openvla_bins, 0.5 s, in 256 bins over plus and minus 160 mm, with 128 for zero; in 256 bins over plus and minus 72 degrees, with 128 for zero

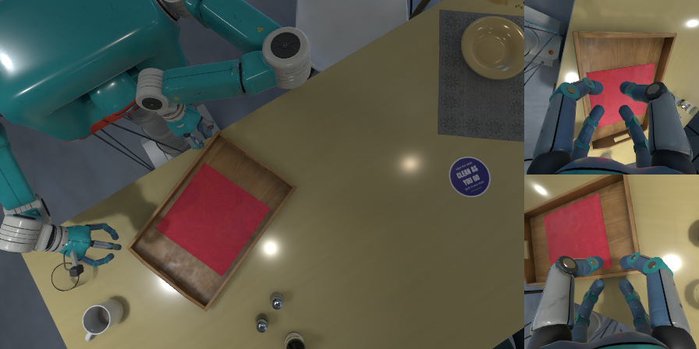R -385 184 881, 56 29 78, -82 5 57, 32, tips 0 -23 123, 23 0 123, 0 23 123, -23 0 123. L -165 -102 922, 31 36 88, 94 -24 -23, 32, tips 0 23 123, 23 0 123, 0 -23 123, -23 0 123. Camera 1106, -1 -15 -99

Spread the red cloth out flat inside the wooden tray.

done
